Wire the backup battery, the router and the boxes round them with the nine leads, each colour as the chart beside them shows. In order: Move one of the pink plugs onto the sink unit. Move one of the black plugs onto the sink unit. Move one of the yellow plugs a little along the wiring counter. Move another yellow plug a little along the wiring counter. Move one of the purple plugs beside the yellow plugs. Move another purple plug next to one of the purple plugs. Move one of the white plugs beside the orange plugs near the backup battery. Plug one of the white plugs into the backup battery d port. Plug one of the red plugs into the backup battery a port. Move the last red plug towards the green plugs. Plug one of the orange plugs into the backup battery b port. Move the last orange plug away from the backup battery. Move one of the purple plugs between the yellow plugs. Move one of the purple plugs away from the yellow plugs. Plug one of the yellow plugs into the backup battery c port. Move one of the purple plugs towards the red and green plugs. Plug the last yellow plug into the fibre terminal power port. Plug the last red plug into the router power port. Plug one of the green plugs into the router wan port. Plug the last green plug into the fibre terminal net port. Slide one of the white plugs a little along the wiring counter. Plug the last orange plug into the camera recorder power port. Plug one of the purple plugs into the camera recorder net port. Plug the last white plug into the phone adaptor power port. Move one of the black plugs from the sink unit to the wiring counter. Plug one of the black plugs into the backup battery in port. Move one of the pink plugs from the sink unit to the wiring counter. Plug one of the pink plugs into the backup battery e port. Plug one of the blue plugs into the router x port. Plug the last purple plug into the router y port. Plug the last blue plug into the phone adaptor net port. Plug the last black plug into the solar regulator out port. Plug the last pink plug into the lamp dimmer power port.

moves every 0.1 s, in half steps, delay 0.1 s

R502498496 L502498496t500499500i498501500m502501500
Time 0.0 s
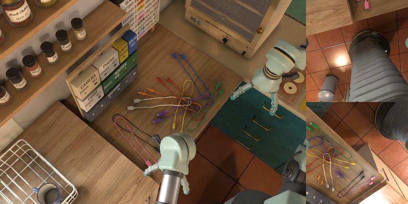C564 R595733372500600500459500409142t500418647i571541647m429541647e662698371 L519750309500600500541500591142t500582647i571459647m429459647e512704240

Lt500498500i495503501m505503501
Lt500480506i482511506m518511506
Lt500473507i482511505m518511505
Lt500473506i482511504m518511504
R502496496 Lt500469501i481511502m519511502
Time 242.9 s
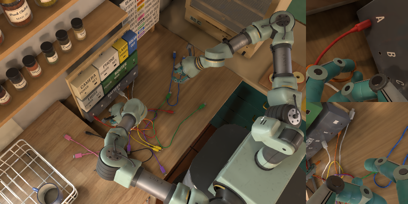C564 R530792431438577516575564481031t500528603i518510647m482511647e629726445 L458820391450582528429442541020t500472601i511493646m489494647e472742312

Lt500500499
Lt500501498
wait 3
Lt500500501
hold
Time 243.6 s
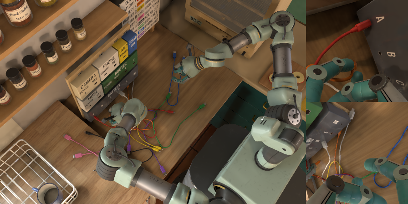C564 R530792431438577516575564481031t500528603i518510647m482511647e629726445 L458820391450582528429442541020t500472600i512493647m489494647e472742312

Lt500499502
L506486495t500499502
L512472490
L520458486t500500498e500468494
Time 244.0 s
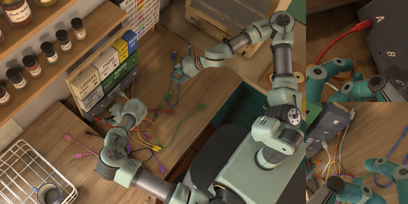C564 R530792431438577516575564481031t500528603i518510647m482511647e629726445 L458818390450582528429442541021t500472602i512493647m489494647e471741312

L523452484e502464496
L520462486t500501498e503468497
L512476490
hold
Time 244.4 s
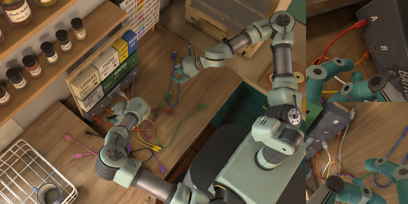C564 R530792431438577516575564481031t500528603i518510647m482511647e629726445 L461812389449582528429442541020t500472600i512493647m489494647e472735311

Lt500500501
hold
Lt500499502
hold
hold
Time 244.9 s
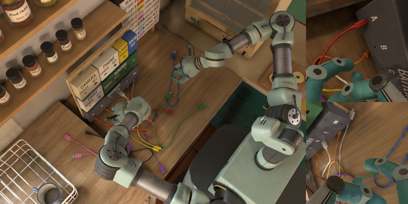C564 R530792431438577516575564481031t500528603i518510647m482511647e629726444 L461812389450582528429442541021t500472601i512493647m489494647e472735311

Lt500501498
L502496499
hold
hold
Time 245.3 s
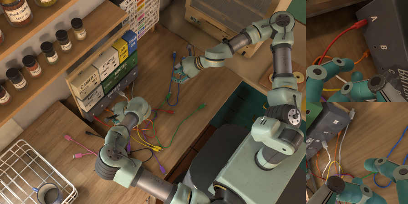C564 R530792431438577516575564481031t500528603i518510647m482511647e629726444 L461812389450582528429442541020t500472600i512493647m489494647e472735311

hold
Lt500500501
Lt500499501
Lt500499502i494504499m506503499
Lt500499502
hold
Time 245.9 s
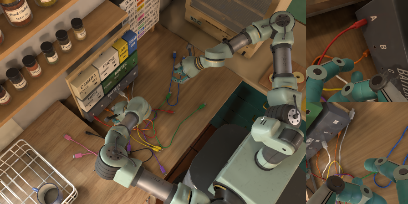C564 R530792431438577516575564481031t500528603i518510647m482511647e629726444 L462812389450582528429442541018t500472601i510494647m490495647e472735311

Lt500501498
Lm502501499
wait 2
Li498500499
Lt500500501
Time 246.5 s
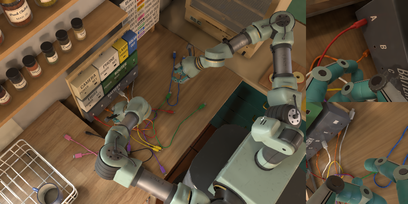C564 R530792431438577516575564481031t500528603i518510647m482511647e629726444 L462812389450582528429442541013t500473600i507497646m493496646e472735311

Lt500499501
Lt500499502
Lt500499502
hold
Lt500501498
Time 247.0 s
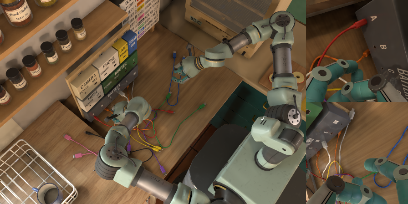C564 R530792431438577516575564481031t500528603i518510647m482511647e629726444 L462812389450582528429442541013t500472602i507497646m493497646e472735311

hold
L507498496499498498500
L519498495498494494500
L540498492494490487500
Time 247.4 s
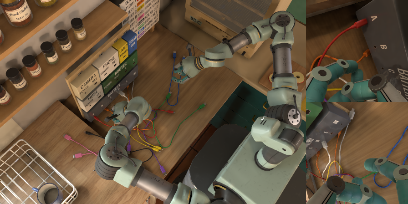C564 R530792431438577516575564481031t500528603i518510647m482511647e629726444 L462812389450582527428443540012t500473600i507497646m493497646e472734311

L562498487489484478500
L584498485487480472500t500499501
L594500481485476466500
L598502480485474463500t500499502
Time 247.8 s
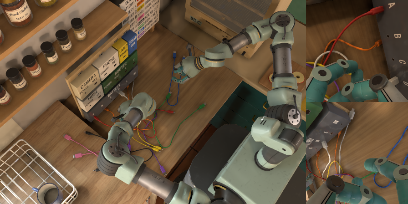C564 R530792431438577516575564481031t500528603i518510647m482511647e629726444 L474812387459590517418456536013t500472601i507497646m493497646e474734315

L598504480486474462500
L585514480490476466500t500501499
L568526485494482474500
L545544488496488483500t500501498
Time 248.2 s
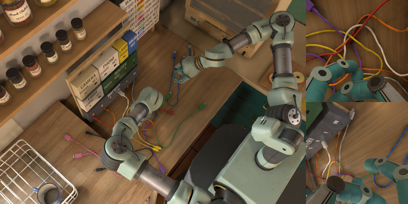C564 R530792431438577516575564481031t500528603i518510647m482511647e629726444 L489815384475597507407474526013t500472600i507497646m493497646e475737318

L525556492
L512560495
L503558497
L500550497t500499501
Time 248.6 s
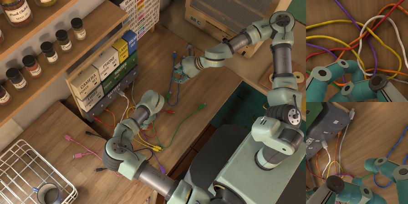C564 R530792431438577516575564481031t500528603i518510647m482511647e629726444 L492824383479598505405479524012t500473600i507497646m493497646e476744320

L500540497t500499502
L500528497t500499502
L500518497
L500510497t500501498
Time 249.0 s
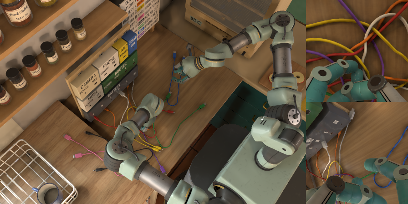C564 R530792431438577516575564481031t500528603i518510647m482511647e629726444 L492830383479598505405479524013t500472602i507497646m493497646e476748320

hold
L507500496
L515500496m503500499
L530500496
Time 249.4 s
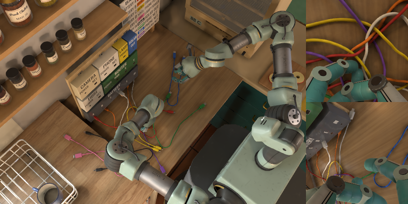C564 R530792431438577516575564481031t500528603i518510647m482511647e629726444 L492831383479598505405478524012t500473599i507498646m494498646e476748321

L545500494t500500501m502499500
L557498494m501499500
L562498493t500499502
L563498494t500499502
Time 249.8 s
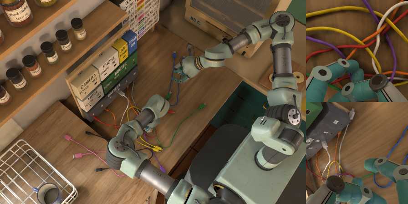C564 R530792431438577516575564481031t500528603i518510647m482511647e629726444 L500831383479598505405478524012t500472601i507498646m494498646e478748323

L562500493
L560500494t500500499
L562498493t500501498
L555498493i497496500m501497500
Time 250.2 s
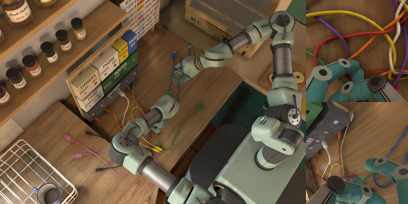C564 R530792431438577516575564481031t500528603i518510647m482511647e629726444 L509831382479598505405478524011t500472601i507499645m495498645e481749327

L546498495m501496500
L530498496i498497500m501497500
L517498496i498498500m501499500
Lt500499501
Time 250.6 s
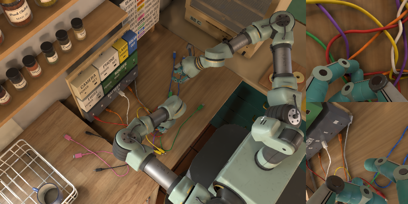C564 R530792431438577516575564481031t500528603i518510647m482511647e629726444 L515831382479598505405478524011t500473600i507499646m494497645e483749330

Lt500499502
Lm501499500
hold
Lt500501498
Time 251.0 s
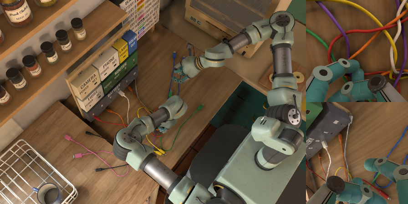C564 R530792431438577516575564481031t500528603i518510647m482511647e629726444 L515831382479598505405478524012t500472602i507499646m494498645e483749330

hold
hold
hold
hold
